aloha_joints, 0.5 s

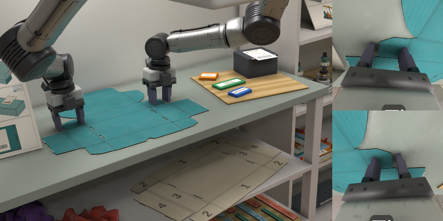R joints 31 14 -52 67 35 -78 41, 507 -106 14, 0 6 -100, -6 -100 -6, 40. L joints 40 26 -68 65 53 -68 33, 527 198 14, 0 -6 -100, -6 -100 6, 58. Torso joints 568. Base. Camera -766 697 603, 77 -50 -39, -56 -83 -5
[0.706, 0.449, -1.180, 1.136, 0.933, -1.191, 0.579, 0.62, 0.546, 0.238, -0.902, 1.168, 0.619, -1.354, 0.718, 0.42, 0.568, 0.000, 0.000, 0.000]

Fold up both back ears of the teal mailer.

[0.711, 0.438, -1.190, 1.141, 0.943, -1.188, 0.584, 0.62, 0.550, 0.220, -0.903, 1.160, 0.615, -1.351, 0.725, 0.42, 0.566, 0.000, 0.000, 0.000]
